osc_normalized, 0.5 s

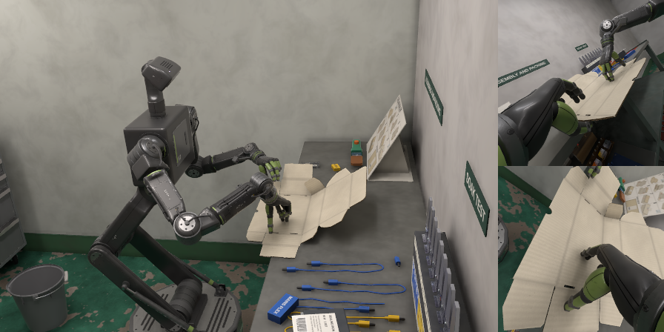R 481 -135 22, 10 -14 -99, 29 95 -11, 96, tips 15 -12 123, 23 106 124, 6 106 125, -10 40 66, -21 39 60. L 416 174 51, 44 -55 -71, -45 55 -71, 47, tips 16 -15 124, 24 -77 125, 6 -77 125, -10 -40 66, -21 -39 59. Base. Camera 780 -1768 992, -21 89 -40, 98 20 -7

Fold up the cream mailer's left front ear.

[0.000, 0.000, 0.000, 0.000, 0.000, 0.000, -1.00, 0.000, 0.000, 0.000, 0.000, 0.000, 0.000, 0.004, 0.006, 0.000, 0.000, 0.000, 0.000, 0.000, 0.000, 0.000, 0.061, -0.358, 0.078, 0.000, 0.000, 0.000, 0.06, -0.006, -0.005, 0.008, 0.000, 0.000, 0.000, 0.000, 0.000, 0.000, 0.000, 0.000, 0.000, 0.000, 0.000, 0.000, 0.000, 0.000, 0.000]
